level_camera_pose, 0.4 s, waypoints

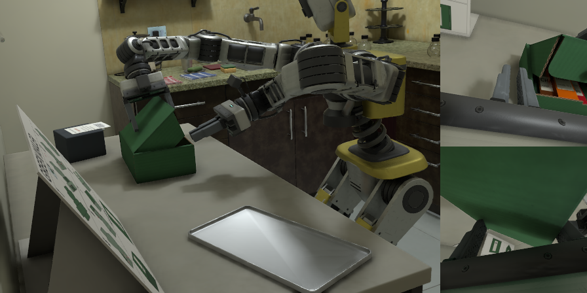R -190 322 1284, 28 81 -51, 95 -14 29, 90. L -80 337 1182, -90 34 -27, -29 -1 96, 12. Base. Camera 447, -2 30 95, 100 7 0
R453581571528581449595486529090 L480584545410534473471499596012 B500500500

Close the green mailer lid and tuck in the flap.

R455586572511582444595508530089 L479583541410534472471500596012
